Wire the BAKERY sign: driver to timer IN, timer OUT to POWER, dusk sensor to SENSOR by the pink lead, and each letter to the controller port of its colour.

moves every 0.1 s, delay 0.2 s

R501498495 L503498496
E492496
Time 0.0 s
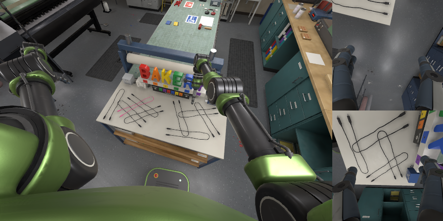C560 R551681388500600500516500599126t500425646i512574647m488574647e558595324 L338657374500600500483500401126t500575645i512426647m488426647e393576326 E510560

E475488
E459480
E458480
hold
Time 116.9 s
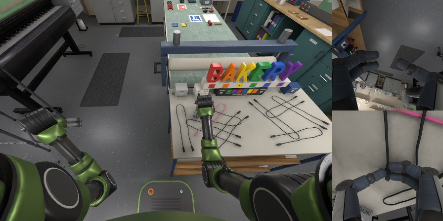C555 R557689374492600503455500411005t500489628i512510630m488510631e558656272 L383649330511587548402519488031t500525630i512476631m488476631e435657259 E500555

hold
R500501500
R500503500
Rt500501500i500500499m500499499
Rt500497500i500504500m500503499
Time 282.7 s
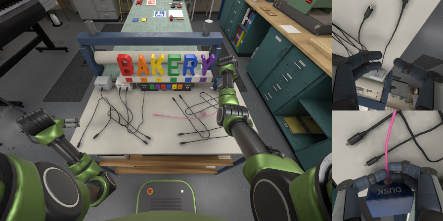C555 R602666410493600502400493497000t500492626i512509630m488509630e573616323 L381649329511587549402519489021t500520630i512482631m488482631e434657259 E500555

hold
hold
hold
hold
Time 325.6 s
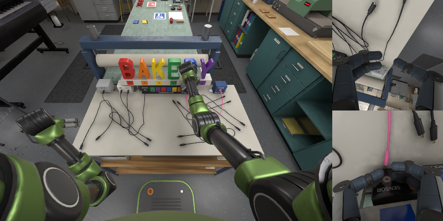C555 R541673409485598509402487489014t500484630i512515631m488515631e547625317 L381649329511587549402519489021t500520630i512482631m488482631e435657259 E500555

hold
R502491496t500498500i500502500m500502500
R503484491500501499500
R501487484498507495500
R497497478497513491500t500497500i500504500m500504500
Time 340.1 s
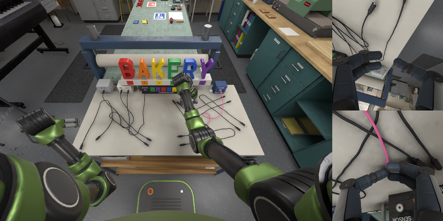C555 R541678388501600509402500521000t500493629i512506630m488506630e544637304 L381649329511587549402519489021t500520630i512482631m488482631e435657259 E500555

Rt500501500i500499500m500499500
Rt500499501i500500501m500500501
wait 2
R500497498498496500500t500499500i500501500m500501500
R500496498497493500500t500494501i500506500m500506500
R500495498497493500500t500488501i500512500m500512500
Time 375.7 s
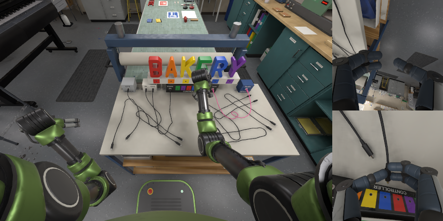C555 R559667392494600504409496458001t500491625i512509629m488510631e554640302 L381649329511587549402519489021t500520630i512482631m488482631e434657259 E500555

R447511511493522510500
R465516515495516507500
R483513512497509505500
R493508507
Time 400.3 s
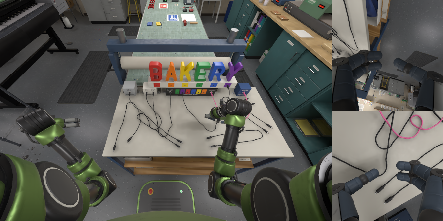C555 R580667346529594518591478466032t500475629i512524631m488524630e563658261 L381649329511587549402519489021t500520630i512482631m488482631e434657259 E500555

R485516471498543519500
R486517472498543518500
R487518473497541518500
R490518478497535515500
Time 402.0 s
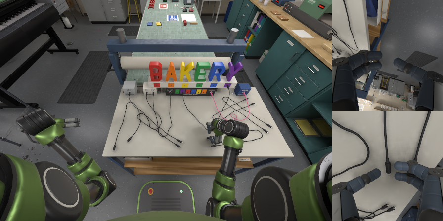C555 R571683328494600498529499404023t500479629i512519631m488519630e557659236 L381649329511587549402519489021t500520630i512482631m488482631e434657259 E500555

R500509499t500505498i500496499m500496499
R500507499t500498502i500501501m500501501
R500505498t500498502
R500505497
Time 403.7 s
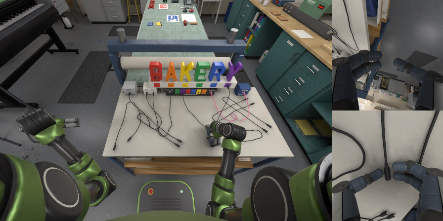C555 R571687329495600499529501404015t500484628i512516630m488516631e556659234 L381649330511587549402519489021t500520630i512482631m488482631e435657260 E500555

Rt500503502i500496501m500495500
Rt500498502i500501501m500499500
Rt500501500i500499500m500498499
Rt500503498i500498498m500497497
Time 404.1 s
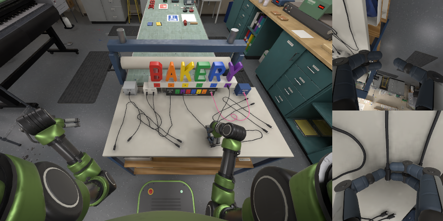C555 R571687329495600499529501404007t500487628i512512630m488512631e556659234 L381649330511587549402519489021t500520630i512482631m488482631e435657260 E500555

Rt500505498i500497499m500496497
hold
Rt500504499
hold
hold
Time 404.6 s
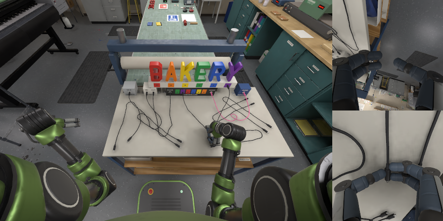C555 R571688329495600499529500404006t500488626i512511629m488511630e556659234 L381649330511587549402519489021t500520630i512482631m488482631e435657260 E500555

R500502498t500503500i500498500m500497499
R501500498t500502500i500499500
R501497499t500501501i500499501
R501496499m500498499
R501496500
Rt500502499
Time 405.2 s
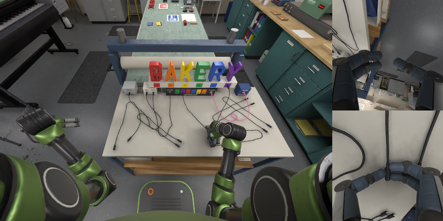C555 R571687328495600498529500404006t500488627i512511629m488511630e556659234 L381649330511587549402519489021t500520630i512482631m488482631e434657260 E500555

Rt500503499
R500499499
R500499499m500498500
Ri500498499
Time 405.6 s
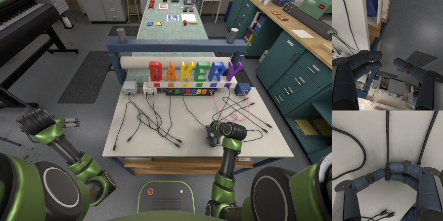C555 R571686328495600498529500404007t500488628i512511630m488511630e556659234 L381649330511587549402519489021t500520630i512482631m488482631e434657260 E500555

Rt500504498i500496498m500496499
Rt500511493i500491495m500490495
Rt500518486i500486491m500484490
Rt500519484i500484490m500483489
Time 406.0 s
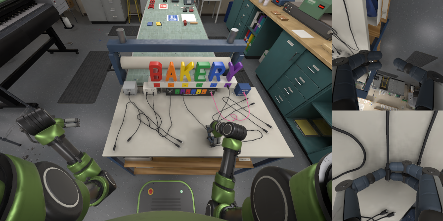C555 R571686328495600498529500404006t500488628i512511630m488511631e556659234 L381649330511587549402519489021t500520630i512482631m488482631e434657259 E500555

Rt500518486m500482489
Rt500516489m500483489
hold
Rm500482489
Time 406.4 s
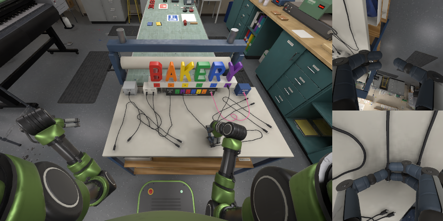C555 R571686328495600498529500404002t500492625i512510630m488511631e556659234 L381649330511587549402519489021t500520630i512482631m488482631e434657259 E500555

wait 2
R500496499
R500492499
R501486499
R500481500
R499473502500495498500
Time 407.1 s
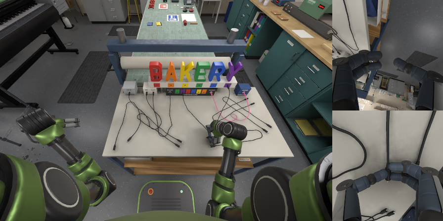C555 R571685328495600498529500404002t500492625i512510630m488510631e556659235 L381649330511587549402519489021t500520630i512482631m488482631e434657259 E500555

R497467505501488496500
R495467510501476492500
R492471514502467489500
R491477518502460487500
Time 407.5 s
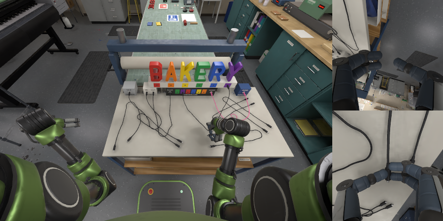C555 R570677329497600498536499407002t500492625i512510630m488510631e557659238 L381649330511587549402519489021t500520630i512482631m488482631e434657259 E500555

R489482520502457487500
R489486521502456487500
R489489521502456487500
R489492521504456487500
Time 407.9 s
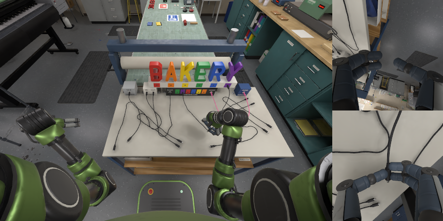C555 R568670335511599502571493429002t500492625i512510630m488510631e560660249 L381649329511587549402519489021t500520630i512482631m488482631e434657259 E500555

R489494521506456487500
R489496521510457487500
R490497520514458487500
R490498520516459487500
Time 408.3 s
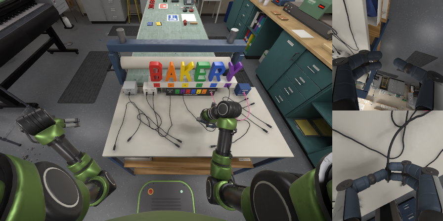C555 R564667342522596515594483469002t500492625i512510630m488510631e561659257 L381649329511587549402519489021t500520630i512482631m488482631e434657259 E500555

R490499519517460486500
R490500519517460484500
R491501519516460482500
R492501519515460480500
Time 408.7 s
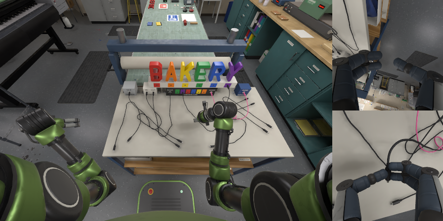C555 R561666349523588541595471509002t500492625i512510630m488510631e560659256 L381649329511587549402519489021t500520630i512482631m488482631e434657259 E500555

R492502519513460479500
R492502518512461477500
R492502517511461476500
R493502517509462475500
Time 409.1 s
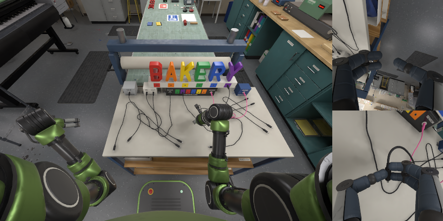C555 R558667356518575563575448540002t500492625i512510630m488510631e560659254 L381649329511587549402519489021t500520630i512482631m488482631e434657259 E500555

R494502517508462474500
R494502517506462473500
R493503517504462473500
R494503517502462473500
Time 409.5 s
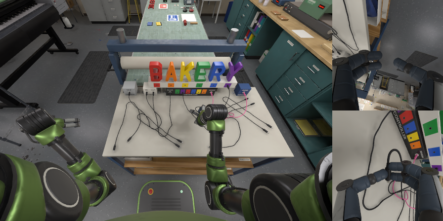C555 R556667362508564576537427558002t500492625i512510630m488510631e559659254 L381649329511587549402519489021t500520630i512482631m488482631e434657259 E500555

R494503517500462473500
R494502517498462473500
R493503518496462473500
R493502519494462473500
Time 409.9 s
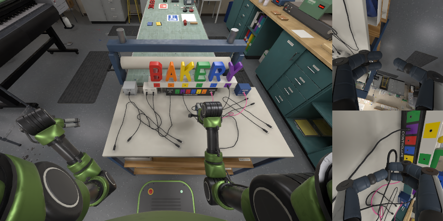C555 R553668368494562578489422561002t500492625i512510630m488510631e559659258 L381649329511587549402519489021t500520630i512482631m488482631e434657259 E500555

R493503520491462474500
R493503522488462476500
R493504523486463477500
R492505525483463480500
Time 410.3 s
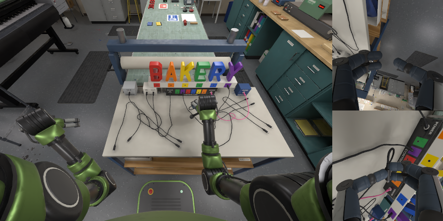C555 R551670374482571568444436552002t500492625i512510630m488510631e558657266 L381649329511587549402519489021t500520630i512482631m488482631e434657259 E500555

R491506527480463482500
R491507529476463485500
R491508530473465488500
R492509531472466491500
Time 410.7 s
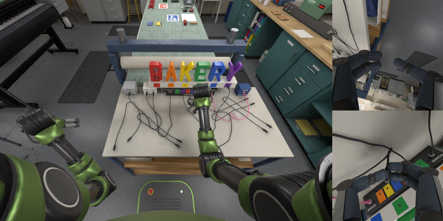C555 R548672382476586545414460532002t500492625i512510630m488510631e555652282 L381649329511587549402519489021t500520630i512482631m488482631e434657259 E500555

R492510531474468493500
R494511528481473496500
R496511522489479497500
R498508514495486499500
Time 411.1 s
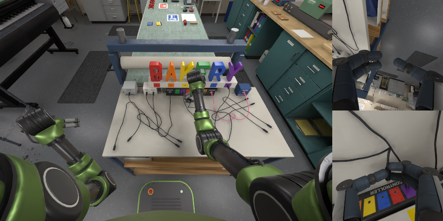C555 R545676391476597508403476507002t500492625i512510630m488510631e552640302 L381649329511587549402519489021t500520630i512482631m488482631e435657259 E500555

hold
R500501502
hold
hold
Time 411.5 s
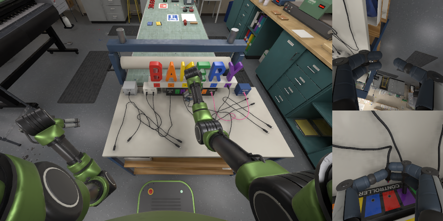C555 R544678396477597497403477494002t500492625i512510630m488510631e551632311 L381649329511587549402519489021t500520630i512482631m488482631e435657259 E500555

hold
hold
hold
hold
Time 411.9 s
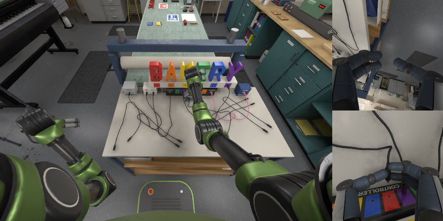C555 R544678396477597497403477494002t500492625i512510630m488510631e551632311 L381649329511587549402519489021t500520630i512482631m488482631e435657259 E500555

hold
hold
hold
hold
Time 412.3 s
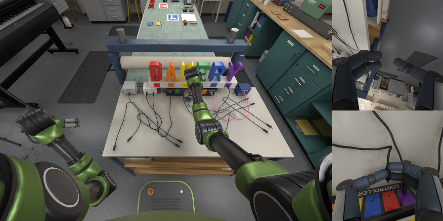C555 R544678396477597497403477494002t500492625i512510630m488510631e551632311 L381649329511587549402519489021t500520630i512482631m488482631e435657259 E500555

hold
hold
hold
hold
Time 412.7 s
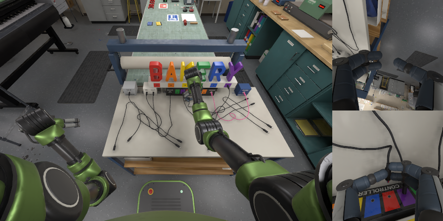C555 R544678396477597497403477494002t500492625i512510630m488510631e551632311 L381649329511587549402519489021t500520630i512482631m488482631e435657259 E500555

R500499508503499500500
R500500516506498500500
R500500523508497500500
R500500524508497500500
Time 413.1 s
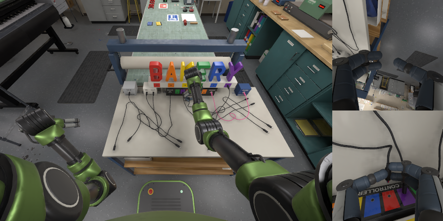C555 R544678397477597499403477493002t500492625i512510630m488510631e551632311 L381649329511587549402519489021t500520630i512482631m488482631e435657259 E500555

R501499521
R501499516
R501499511
R501498509
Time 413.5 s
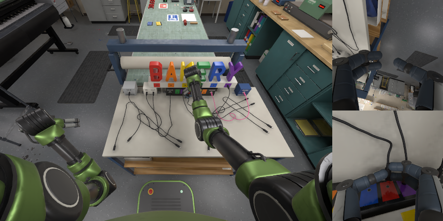C555 R544679405477597505403478489002t500492625i512510630m488510631e551629314 L381649329511587549402519489021t500520630i512482631m488482631e435657259 E500555

R501498508
R501498508
R501497508
R501497508t500517488i500483490m500482488
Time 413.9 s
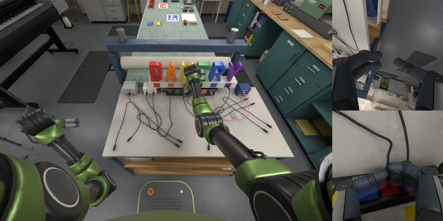C555 R544679408477597505403478488002t500492625i512510630m488510631e550626317 L381649329511587549402519489021t500520630i512482631m488482631e435657259 E500555

R501496507
hold
hold
R500497505
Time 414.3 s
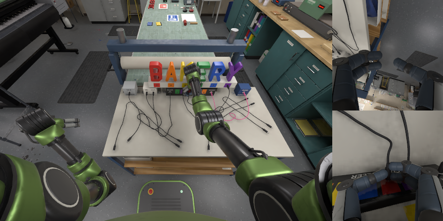C555 R544679410477597505403478488002t500492625i512510631m488511631e550623319 L381649329511587549402519489021t500520630i512482631m488482631e435657259 E500555

hold
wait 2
R501497507
R501496508
hold
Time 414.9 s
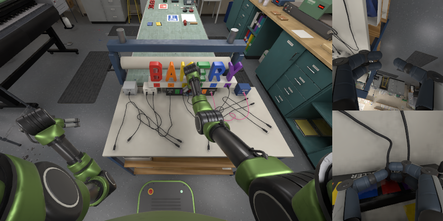C555 R544679410477597505403478488002t500492625i512510631m488511631e550623319 L381649330511587549402519489021t500520630i512482631m488482631e434657260 E500555

R500497506
hold
hold
hold
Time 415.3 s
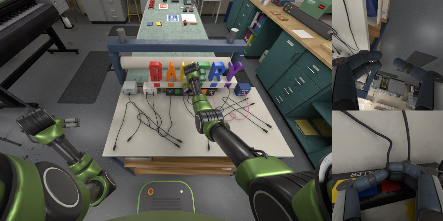C555 R544678411477597506403478488002t500492626i512510631m488511631e550622320 L381649330511587549402519489021t500520630i512482631m488482631e435657260 E500555

R500497501
R500498498i500483489
Rt500511492i500488492m500487491
Rt500500499i500498497m500497496
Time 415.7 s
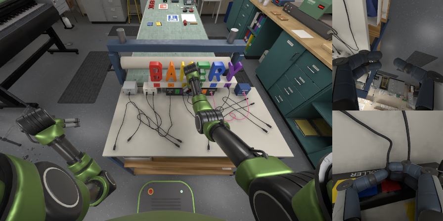C555 R544678411477597506403478488002t500492626i512510631m488511631e550622320 L381649330511587549402519489021t500520630i512482631m488482631e434657260 E500555

Rt500492504i500505500m500505500
Rt500491504i500507500m500506499
R501499498t500491504i500507500m500507500
Ri500504500m500504500
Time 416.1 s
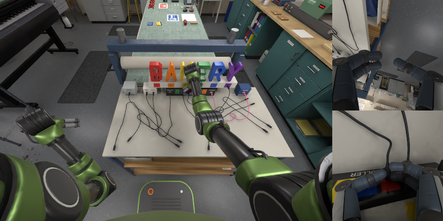C555 R544678410477597506403478488008t500488627i512512630m488512630e550623318 L381649329511587549402519489021t500520630i512482631m488482631e435657259 E500555

Rt500499500i500501500m500501500
hold
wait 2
R502490495
R504482490t500495500i500505500m500505500
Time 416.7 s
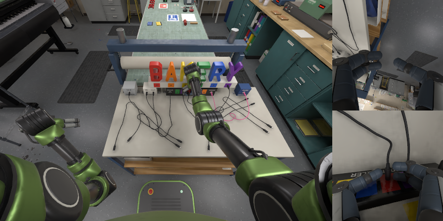C555 R544678410477597506403478488018t500482629i512517630m488517630e550623318 L381649329511587549402519489021t500520630i512482631m488482631e435657259 E500555

R504483481t500493500i500507500m500507500
R503490474
R502497477
R501499485
